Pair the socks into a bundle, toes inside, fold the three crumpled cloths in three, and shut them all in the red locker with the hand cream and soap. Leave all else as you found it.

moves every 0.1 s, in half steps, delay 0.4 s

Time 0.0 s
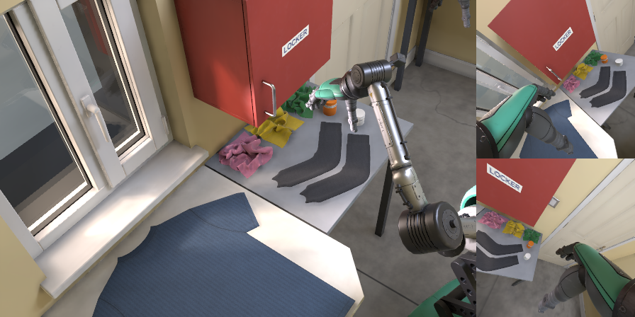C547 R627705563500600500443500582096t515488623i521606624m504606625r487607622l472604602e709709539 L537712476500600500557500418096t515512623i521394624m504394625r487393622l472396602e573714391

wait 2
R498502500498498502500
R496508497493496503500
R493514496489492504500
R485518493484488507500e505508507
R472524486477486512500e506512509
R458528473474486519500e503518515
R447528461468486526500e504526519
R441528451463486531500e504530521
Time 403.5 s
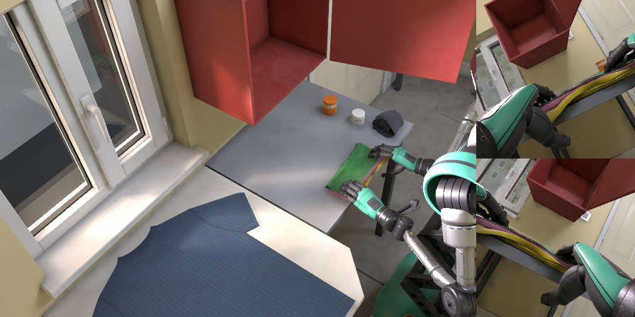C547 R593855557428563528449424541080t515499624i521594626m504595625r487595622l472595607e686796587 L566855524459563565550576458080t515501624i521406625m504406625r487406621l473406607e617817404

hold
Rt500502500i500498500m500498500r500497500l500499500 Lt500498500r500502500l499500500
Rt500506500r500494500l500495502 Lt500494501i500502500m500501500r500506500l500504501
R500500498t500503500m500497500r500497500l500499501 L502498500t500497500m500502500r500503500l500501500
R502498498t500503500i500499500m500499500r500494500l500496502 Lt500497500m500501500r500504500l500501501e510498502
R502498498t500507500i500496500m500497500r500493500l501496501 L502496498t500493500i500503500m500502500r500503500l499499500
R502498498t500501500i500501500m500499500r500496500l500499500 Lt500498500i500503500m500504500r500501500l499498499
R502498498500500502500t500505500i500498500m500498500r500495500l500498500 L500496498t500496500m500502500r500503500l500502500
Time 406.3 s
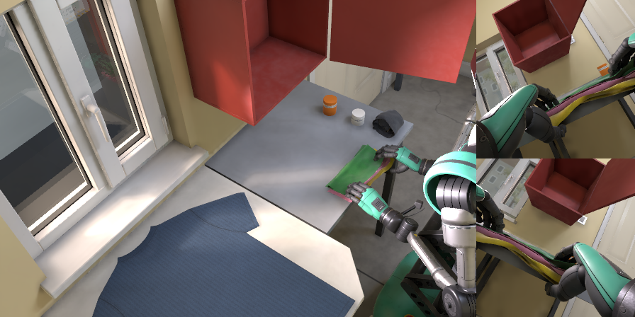C547 R595852555425560529452421540042t515519624i521576626m504577625r487576621l472577609e687797587 L569852522456560567548579461043t515481624i521424625m504422625r488425621l472423609e617816402

Rt500499500
Rr500500499
R500500500500500502500t500501500i500498500m500498500r500498500l500498500 L500498500t500499500i500502500m500502500r500501500l500502500
Rt500503500m500499500r500494500l500494500 L500498498502500500500t500497500m500501500r500506500l500506500
R502500498502502502500t500501500r500499500l500499500 Lt500499500i500501500m500501500r500501500l500501500
R503498496501502504500t500501500i500499500r500495500l500496500 L502498498504500503500t500499500i500501500r500505500l500504500
R505498497501500504500t500505499i500496499m500498499r500494500l500496500 L504498499505498505500t500495500i500503500m500502500r500504500l500503500
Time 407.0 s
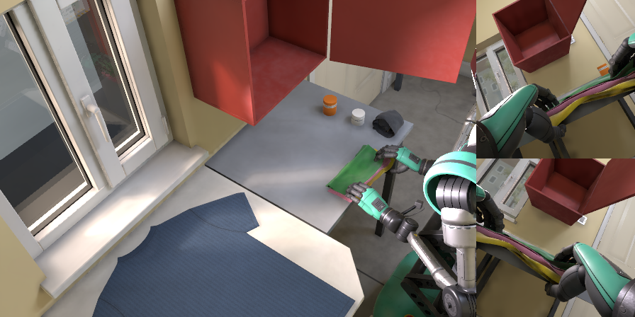C547 R595852555425560529452421540041t515519624i521574626m504575625r487576622l472577609e687797587 L569852522456560567548579461041t515481624i521425625m504425625r488425621l473423609e617816402

R505498497503500505500t500503500i500496500m500496500r500496500l500497500 L503498496t500497500i500504500m500504500r500503500l500502500
R504498499503502505500t500504500i500496500m500495500r500496500l500498500 L503496496504500503500t500497500i500502500m500501500r500503500l500503500
R503498496503502505500t500503500i500497500 L505496497504500503500i500501500m500501500r500501500l500501500
R503496496t499500500i500499500m499500500r500495499l500497500 L502498498504498503500t500496500i500504500m500505500r500503500l500503500
R502496498502500502500t500505499i500497499m500499499r500494499l500496500 L502498498m500505500
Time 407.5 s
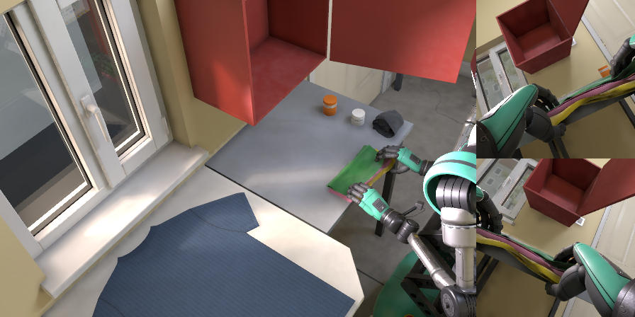C547 R596852554424557531455420539037t515521624i521572625m504574625r487572622l472572609e687798586 L569852522455557569547581464036t515479624i521428625m504427625r487430622l473428609e616816401

R502496498t500502500i500497500m500496500 L502496498502500502500t500496500i500505500m500505500r500504500l500503500
R502498498500500502500t500503500i500496500 L502494498i500501500m500501500r500505500l500505500
R503496496t500502501m500496501r500496500l501498500 L502496498502500500500t500494498i500503499m500501499r500505500l500505500
R502496498t500503500i500497500m500495500e495498503 L502496498t500497500i500503500m500504500r500502500l500502500
R502496498t500504500i500496500m500495500r500496500l500497500 L502496498t500498500i500502500m500501500r500503500l500503500
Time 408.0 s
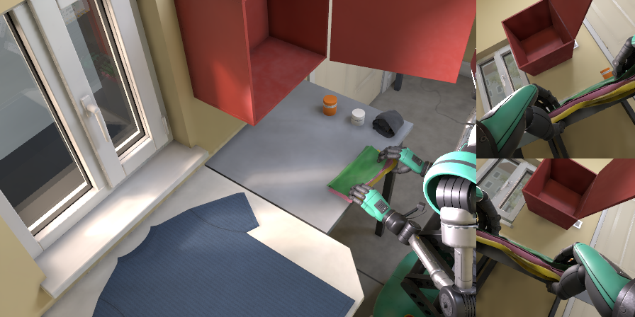C547 R597851554422554533458417537029t515525624i521568625m504570625r487568622l472568609e687799585 L570851521453554570545583466026t515473624i521433625m504433625r487433622l473431609e615815401

R500496498t500502500i500499500m500498500r500496500l500497500 L502496498t500503501i500499501r500501500l500501500
R502496498502500502500t500504499i500498499m500499499r500495500l500495500 L502496498t500497500i500504500m500504500r500503500l500502500
Rt500500501i500499500m500498500r500498500l500499500
Rt500502500m500498500r501497499l500498500 Ll500501500
Rt500503499i500499500m500499500r501497499l500498500 L500498500502500502500t500497500m500500499r500504500l500505500
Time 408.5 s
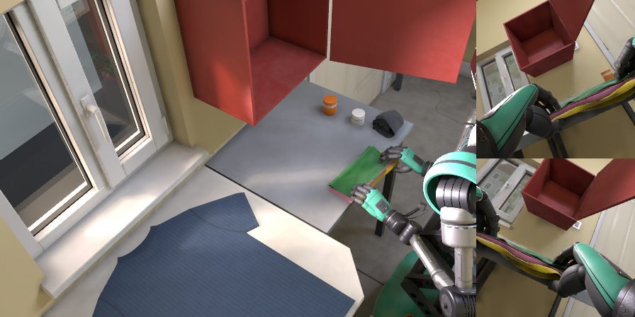C547 R597850553422553533459417537019t515530624i521563625m504564626r487564622l473565609e687799586 L570850521453553570545583467017t515469624i521437625m504436625r487438622l473436609e614815400

Rt500502500m500498500r500498500l500499500 Lt500500501m500501500r500502500l500501500
Rt500501500m500499500r500497500l500498500 L500500500500500500500t499500500r500503500l500503500
Rt500504499i500498500m500498499r500496500l500498500 Lt500495498i500503499m500502500r500503500l500503500
Rt500501500i500501501m500498500r500498499l500499500 Lt500497500i500502500m500502500r500499500l499500500
Rm500499500r500498499 Lt501496499m500501500r500502500l500502500
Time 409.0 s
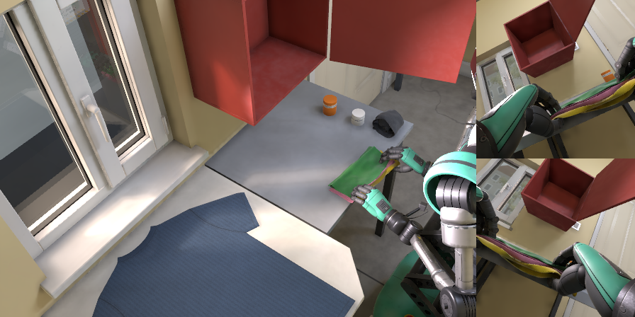C547 R597849553421552533460416537014t515532624i521561625m504562626r488560622l472561609e687799586 L571849521452552571544584468011t515466624i521441625m504440625r487441622l473439609e614815400

R500500500t500505499i500499499m500498499r500497499l500499500 Lt501493498i500503499m500501499
Rt500503500i500496500m500496500r500499500l500501500 Lt500499500i500501500m500500501r500501500l501500500
Rt500504499i500497499m500498499r500495500l500498500 Lt500496499i500502499m500501500r500503499l500502500
Rt501507498i500495499m500497499l500498500 Lt501492497i500505498m500503499
Rt500503500i500497500m500496499r501497499l500499500 Lt500500501i500501501m500502500r500499500l499499500
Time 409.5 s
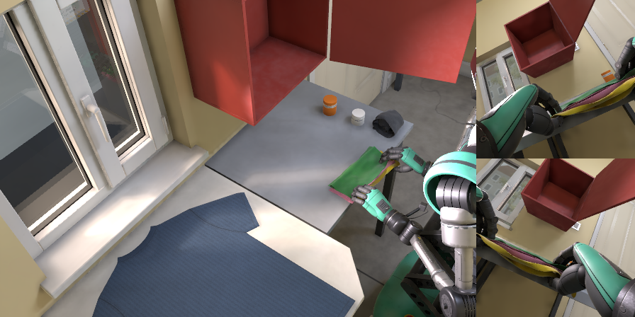C547 R597849553421552533460416537013t515533624i521561626m504561626r487559622l472559609e687799586 L571849521452552571544584468006t515464624i521443625m504442625r487443622l472442609e614815400

Rt500503499i500498499m500497499r501496499l500497500 Lt500499500i500501500m500501500r500502500l500502500
Rt500499500i500499500m500498499r501497499l500501500 Lt500503501i500500501r500498500l500499500
Rt500504499i500497499m500498499l500498500 Lt500499500i500501500m500502500l500498500
Rt501509498i500495499m501496499r500496498l500498500 Li500501500
Rt501514496i500493498m501495498
Rt499500500i500499500m500498500r500498499l500501500
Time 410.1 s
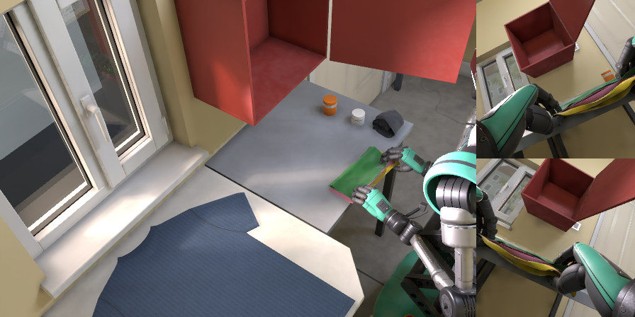C547 R597849553421552533460416536009t515535624i521558625m504559626r487558623l472556609e687799586 L571849521452552571544584468005t515463624i521443626m504443625r487445622l472444609e614815400

Rt500503499i500498499m500498499l501500500 Lm500501499
Rt499500500i500499500m500499499 Lt500496499i500503499m500503499r500502500l500502500
Rt500506499i500497499m500497499 Lt500494500i500506500m500506500r500506500l500505500
Rt501511497i500494498m500496498r500497499l500499500 Lm500506500l500505500
Rt501515495i499492497m500495498 Lt500497500i500508499m500507499r500506500l500506500
Lt500495498r501506499l500506500
Rr501496499 Lt501489497i499507498
